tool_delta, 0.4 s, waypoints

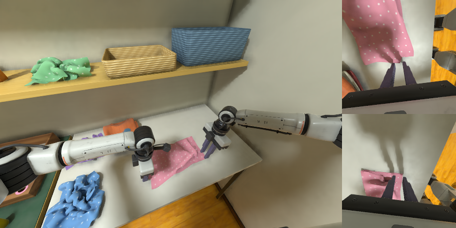R 180 551 329, -19 98 -8, 35 0 -94, 26. L -122 554 222, -13 99 -5, 34 0 -94, 26. Base. Head -12 40. Camera 1376, 0 64 77, 100 0 0

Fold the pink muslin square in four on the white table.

R505500516501500499500 L503501517500501500500 B500500500
